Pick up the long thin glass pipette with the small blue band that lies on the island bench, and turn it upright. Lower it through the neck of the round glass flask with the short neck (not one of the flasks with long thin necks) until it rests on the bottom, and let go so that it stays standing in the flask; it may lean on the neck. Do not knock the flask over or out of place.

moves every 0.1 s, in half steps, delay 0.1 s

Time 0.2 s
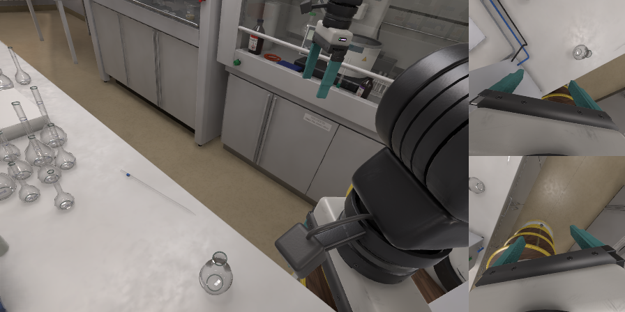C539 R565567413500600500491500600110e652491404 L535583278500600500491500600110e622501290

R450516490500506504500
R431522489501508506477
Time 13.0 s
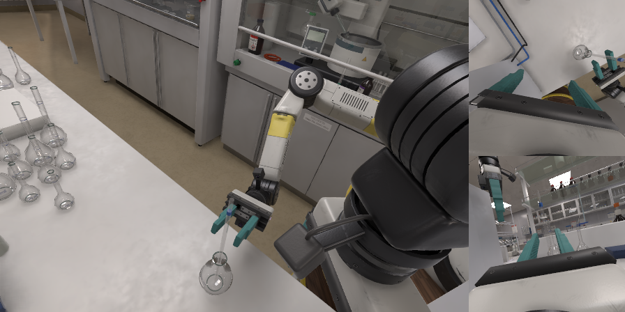C539 R511609319455463419413500549051e569578437 L535583278500600500491500600110e622500290

R537488562500500500540
R543478572
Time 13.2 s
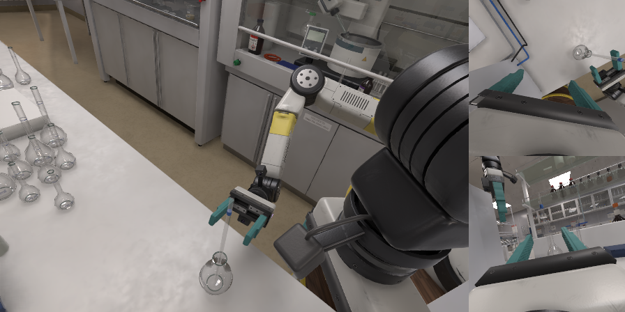C539 R513609323455463419413500549070e571577440 L535583278500600500491500600110e622500290

R540470567 L503498501
R533468555
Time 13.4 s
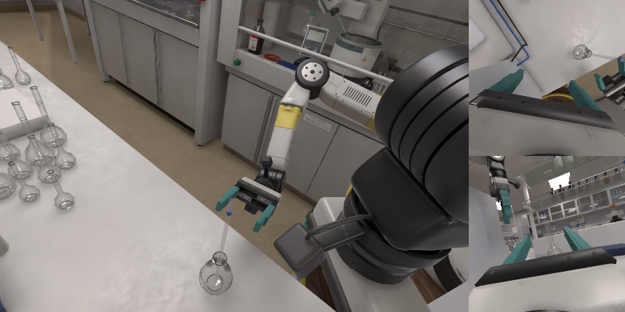C539 R518607331454463419413500549091e576573446 L535583278500600500491500600110e622500290

R525472539
R515478524
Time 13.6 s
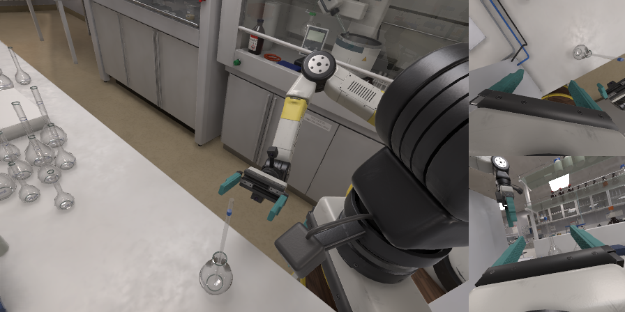C539 R521603338454463419413500549110e580568450 L535583278500600500491500600110e622500290

R507486510
hold
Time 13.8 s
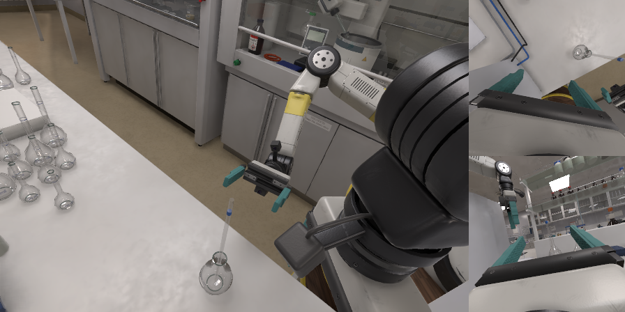C539 R523601341455463419413500549110e583565452 L535583278500600500491500600110e622500290

hold
hold
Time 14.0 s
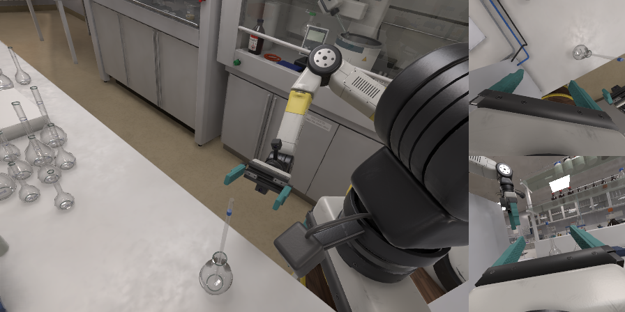C539 R523600341455463419413500549110e583564452 L535583278500600500491500600110e622500290

hold
R503500501
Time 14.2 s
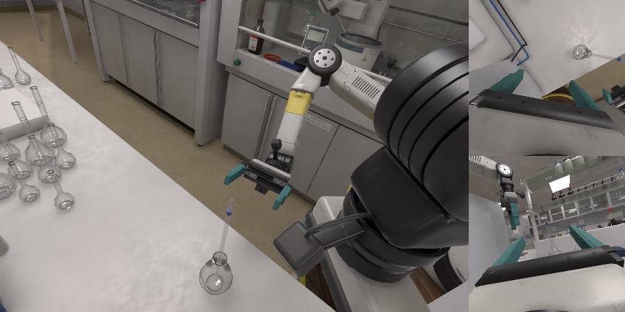C539 R523600341455463419413500549110e583564452 L535583278500600500491500600110e622500290

hold
hold
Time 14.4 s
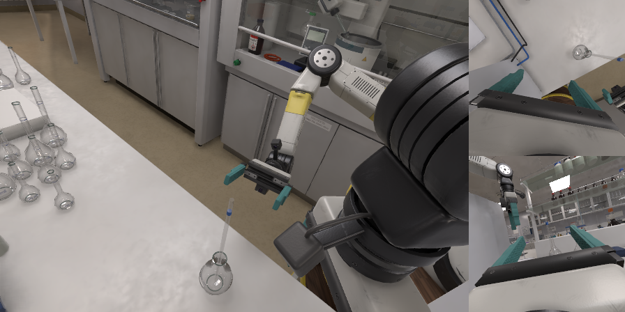C539 R523600341455463419413500549110e583564452 L535583278500600500491500600110e622500290

hold
hold
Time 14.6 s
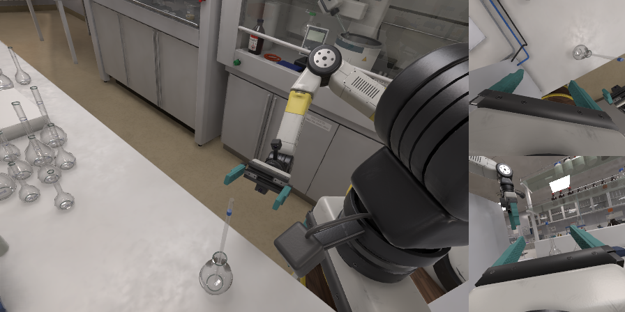C539 R523601341455463419413500549110e583565452 L535583278500600500491500600110e622500290

done
